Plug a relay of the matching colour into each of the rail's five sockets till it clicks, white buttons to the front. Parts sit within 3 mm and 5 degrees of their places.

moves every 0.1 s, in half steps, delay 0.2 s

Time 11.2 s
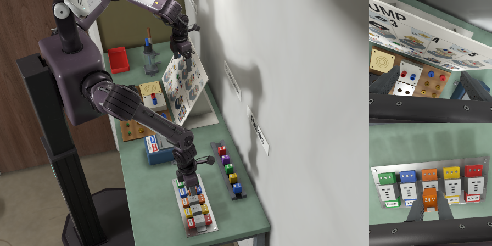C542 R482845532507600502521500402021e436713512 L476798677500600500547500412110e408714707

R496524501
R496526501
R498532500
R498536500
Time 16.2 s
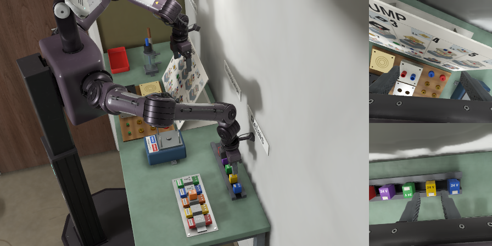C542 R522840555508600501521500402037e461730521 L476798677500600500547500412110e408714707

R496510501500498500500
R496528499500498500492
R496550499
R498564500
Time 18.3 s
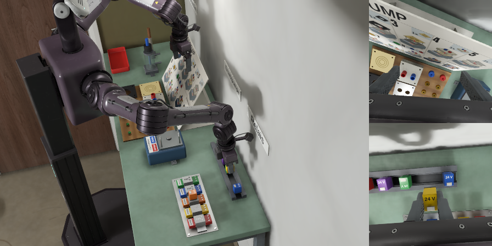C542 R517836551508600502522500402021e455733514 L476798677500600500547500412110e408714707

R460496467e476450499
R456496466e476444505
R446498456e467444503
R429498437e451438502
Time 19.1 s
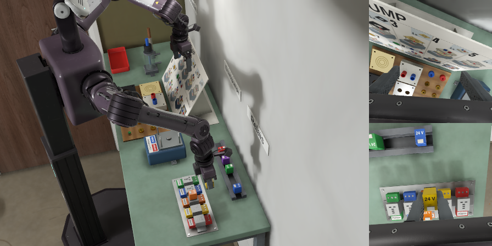C542 R496835530508600502522500402021e436715510 L476798677500600500547500412110e408714707

R472498476
hold
R496498499
hold
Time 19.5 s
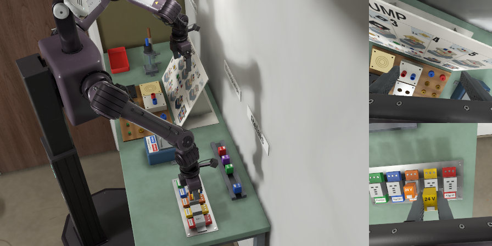C542 R484835520508600502522500402021e428709511 L476798677500600500547500412110e408714707

hold
hold
R496510501
R496526501
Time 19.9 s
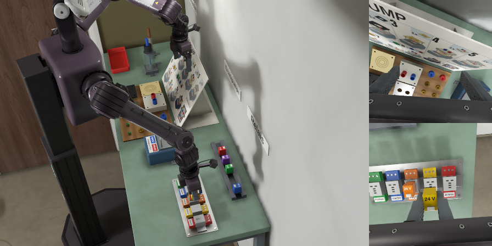C542 R484835520508600502522500402021e428709511 L476798677500600500547500412110e408714707

R496540499
R496548501500502500500
R498546502
R498540502
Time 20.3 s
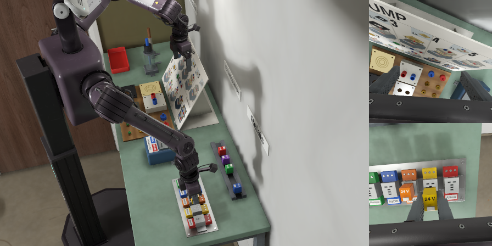C542 R484843520507600502521500402021e432714509 L476798677500600500547500412110e408714707

R496530499
R496524499
R496526501
R496532501
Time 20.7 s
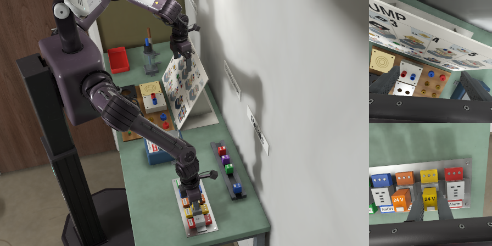C542 R484849520508600502521500402021e434718508 L476798677500600500547500412110e408714707

R496534501
R496534501
R496526501
R496516501
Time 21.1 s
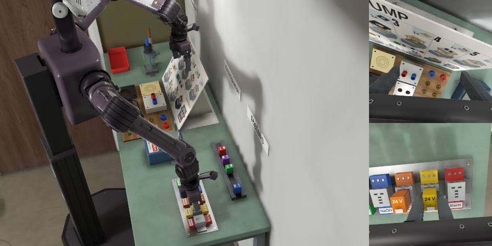C542 R484850520508600501521500402021e436720507 L475798678500600500547500412110e409714707

R496504501
R496496501
R496494501
hold
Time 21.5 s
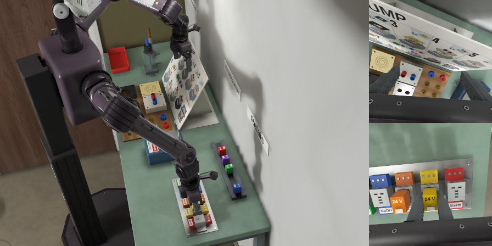C542 R484850520508600502521500402021e435720507 L476798677500600500547500412110e409715707

hold
hold
R496498501
hold
hold
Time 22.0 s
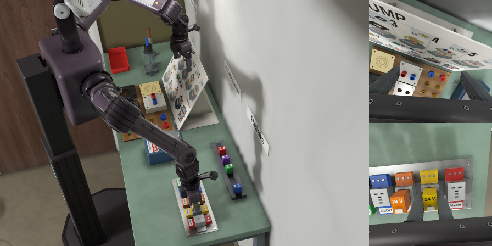C542 R484850520508600502521500402021e435719507 L476798677500600500547500412110e408714707

hold
R498498502
hold
hold
hold
R498498502500500500510
R498498500500500500508
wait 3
R496498501
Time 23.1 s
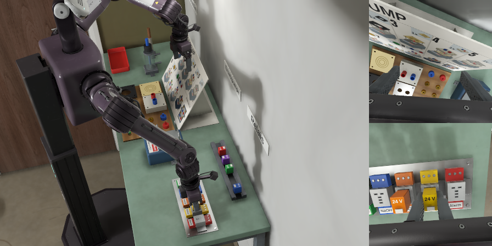C542 R484850520508600502521500402022e435720507 L476798677500600500547500412110e408714707

R496498501500500500506
R498482502
R498460500
R500430502
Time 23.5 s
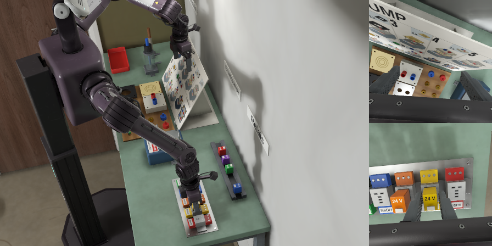C542 R484850520508600502521500402029e435720507 L476798677500600500547500412110e408714707

R501402504
R518406512
R542436525
R566472536e540516502
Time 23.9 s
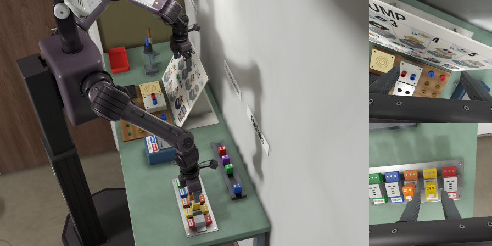C542 R485833520508600502521500402037e428710510 L476798677500600500547500412110e408714707

R583500543500500500500
R590518549
R590530551500498498500
R577532544e573578503
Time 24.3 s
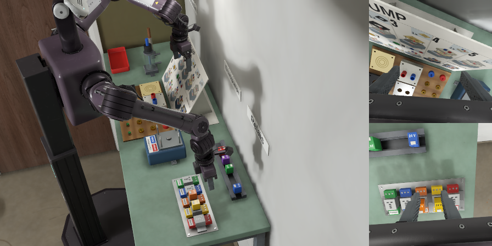C542 R501829529508600502521500402037e434712511 L476798677500600500547500412110e408714707

R558528534e561564510
R549524528e552548517
R544520525
R536516522
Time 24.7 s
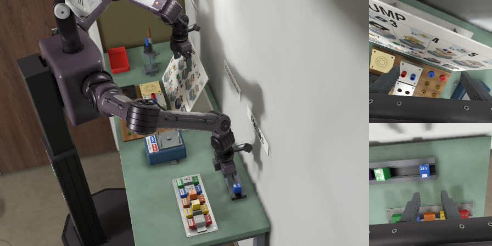C542 R519837538508600502522500402037e452730513 L476798677500600500547500412110e408714707

R527512518
hold
R499498504
hold
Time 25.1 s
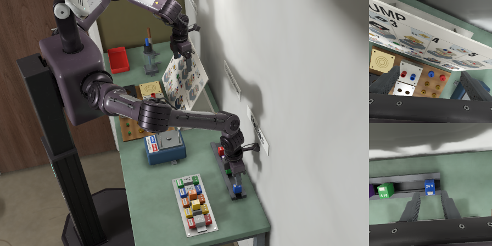C542 R525840542508600502522500402037e458731517 L476798677500600500547500412110e408714707

hold
hold
R498510500500502500500
R498528500500502500492
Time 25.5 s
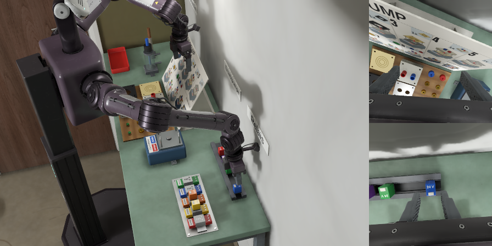C542 R525840542509600502522500402037e458731517 L476798677500600500547500412110e408714707

R496550499
R496562499
R496554499500500500500
R496534501
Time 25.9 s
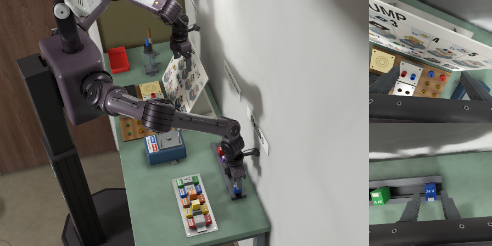C542 R525849542508600502521500402036e460734519 L476798677500600500547500412110e408714707

R498514502
R498502502500500500471
R496496501
hold
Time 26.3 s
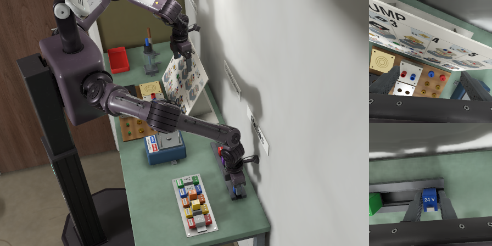C542 R525856542508600502521500402022e464737521 L476798677500600500547500412110e408714707

hold
R498494500
R498476500
R496450499
R492420500
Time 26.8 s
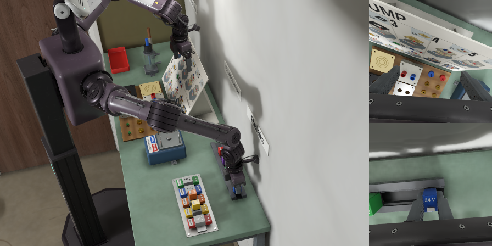C542 R525855542508600502521500402021e464737522 L476798677500600500547500412110e408714707

R485404501
R463424501e458484467
R438456502e455484468
R420482504e458460483
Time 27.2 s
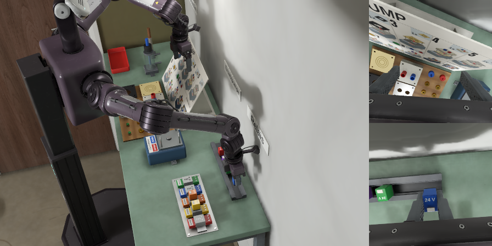C542 R524840542508600502521500402021e457733516 L476798677500600500547500412110e408714707

R407492506e457446491
R399496506e454446495
R393498505500500500500
R395498505
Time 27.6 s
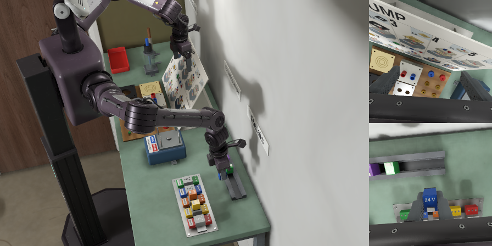C542 R508835543508600502521500402021e447725511 L476798677500600500547500412110e408714707

R401498506
R420500504
R446500503
R471498502
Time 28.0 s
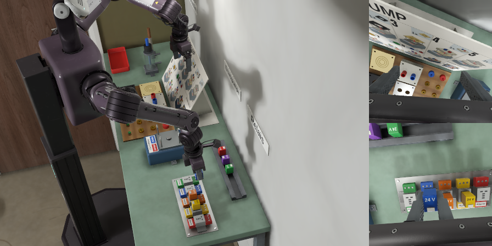C542 R484835544508600502521500402021e433712511 L476798677500600500547500412110e408714707

R489498502
hold
hold
R498510500
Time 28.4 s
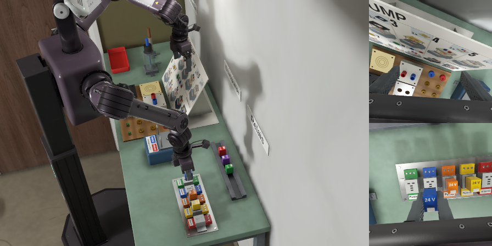C542 R479835544508600502521500402021e432711511 L476798677500600500547500412110e408714707

R498524500
R498540502
R500550502
R500548500
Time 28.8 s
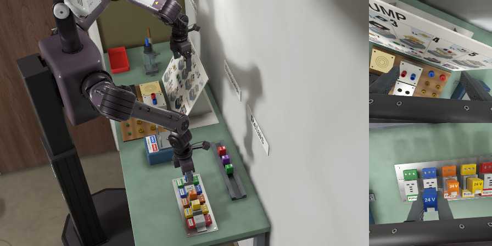C542 R479838544508600502521500402021e434713511 L476798677500600500547500412110e408714707

R496540499
R496530501
R496522501
R498526502
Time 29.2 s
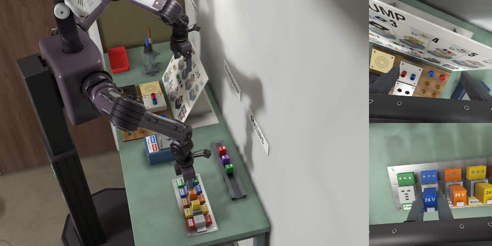C542 R479848544508600502521500402021e439721509 L476798677500600500547500412110e408714707

R498536502
R498538500
R498534500
R498526500
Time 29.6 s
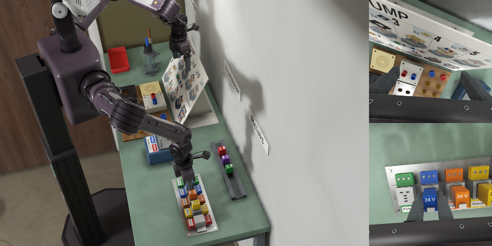C542 R479850545509600501521499402021e441724508 L475798678500600500547500412110e409714707

R498516500
R498504500
R498496500
R498494500
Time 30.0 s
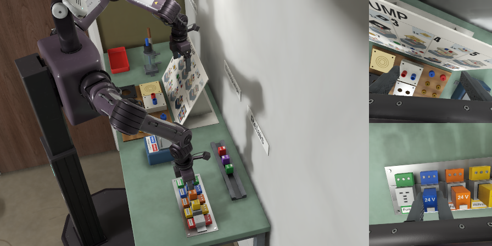C542 R479851545509600502521500402021e441724508 L476798677500600500547500412110e409715707

hold
hold
hold
R498498502500500500500
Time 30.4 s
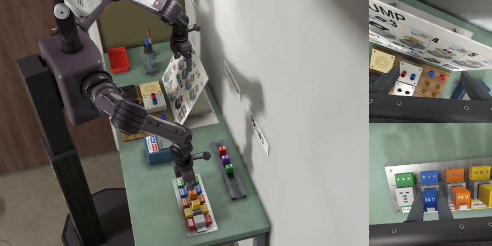C542 R479851545508600502521500402021e440723508 L476798677500600500547500412110e408714707

hold
hold
hold
R496498499500500500510
R496498499500500500508
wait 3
R498498502
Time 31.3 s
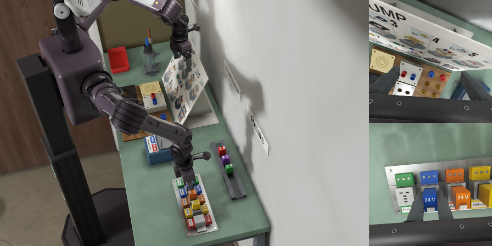C542 R479851545508600502521500402021e440723508 L476798677500600500547500412110e408714707

R498496502500500500508
R498480502
R498454500
R502422500
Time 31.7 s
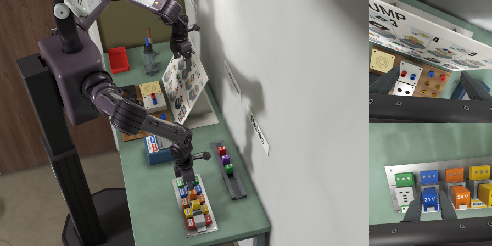C542 R479850544508600502521500402029e440723508 L476798677500600500547500412110e408714707

R505398505
R521412517
R545444530
R570478539e555534503
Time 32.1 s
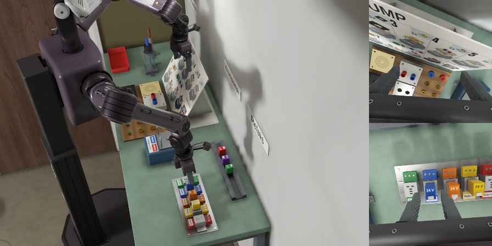C542 R480835545508600502521500402037e432712511 L476798677500600500547500412110e408714707

R583502545
R576514546e576580497
R559518539
R549520530
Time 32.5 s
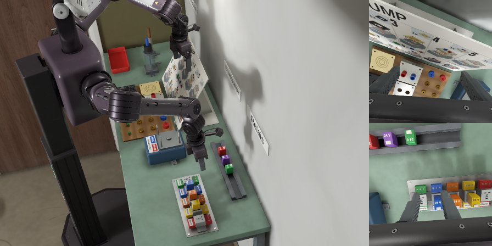C542 R494828553508600502521500402037e440717511 L476798677500600500547500412110e408715707

R549520528e558522534
R553524531e565484562
R556528536e566478575
R550526535500498500500
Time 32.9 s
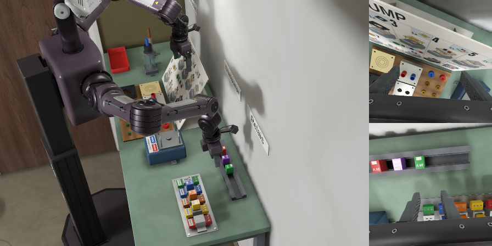C542 R507833560508600502521500402037e453729514 L476798677500600500547500412110e408714707

R536520526
R520510514
hold
hold
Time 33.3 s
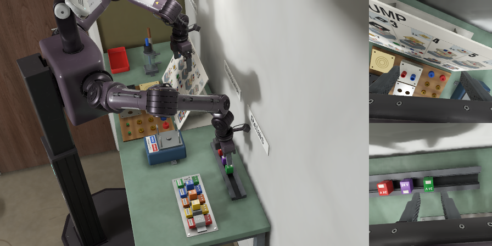C542 R518839567507600501522500402037e464726527 L476798677500600500547500412110e408714707

hold
R498500502
R498514502
R498528502500500500492
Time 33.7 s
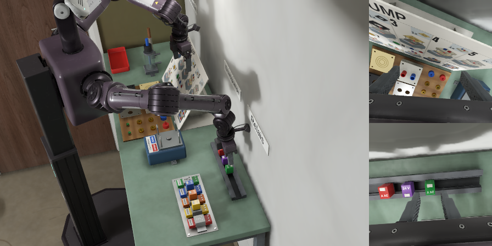C542 R519840567508600502522500402037e465726528 L476798677500600500547500412110e408714707

R498550502
R496564501
R496556499
R498536500
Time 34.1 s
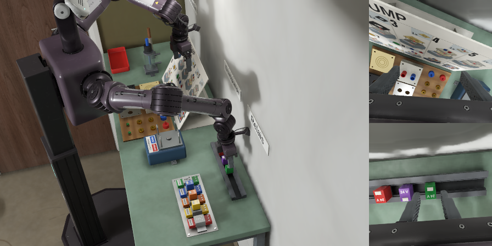C542 R519846568507600502522500402037e468729530 L476798677500600500547500412110e408714707

R498516500
R496502501500500498471
hold
hold
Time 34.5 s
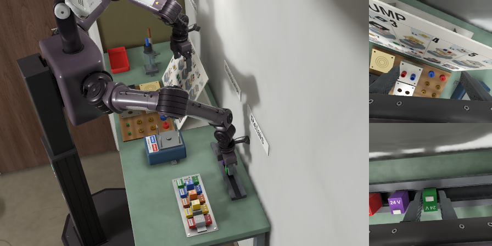C542 R519856568507600502522500402029e471733533 L476798677500600500547500412110e408714707

hold
R498494500
R498476500
R496452499
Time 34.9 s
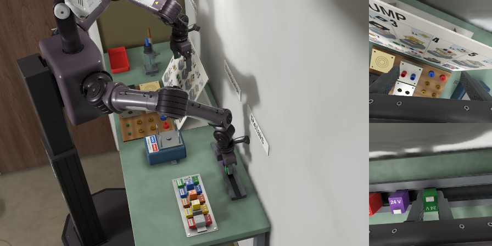C542 R519856568508600502522500402021e471733533 L476798677500600500547500412110e408714707

R494422501500498500500
R490404500500490502500
R480424496496470507500
R471458494494448511500
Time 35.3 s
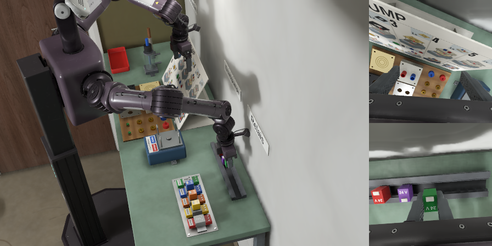C542 R519843568508600502523500403021e467729529 L476798677500600500547500412110e408714707

R461484492495428515500e503466527
R455494489496414518500
R451498488499410514500
R451496488502410509500
